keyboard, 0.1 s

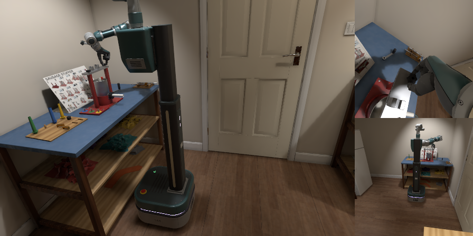R -588 287 1675, 0 100 1, 39 -1 92, 14, tips 15 27 124, 16 67 125, 7 45 62, -11 43 56, -22 42 51. Base. Camera 1349, -3 43 90, 100 7 0

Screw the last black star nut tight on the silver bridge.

> d1
